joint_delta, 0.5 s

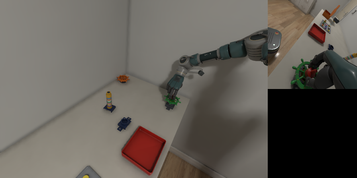R joints 57 105 -98 73 -26 67 62, 239 -593 85, 0 1 -100, 54 84 1, 23, tips 16 27 124, 24 64 125, 6 65 125, -10 40 65, -21 39 59. Torso joints 703. Base. Camera 490 15 567, 1 -80 -60, -100 -6 7

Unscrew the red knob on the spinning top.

R493370624426157807115484t501513497i499493498m500494498r500500494l501501496 B500500500
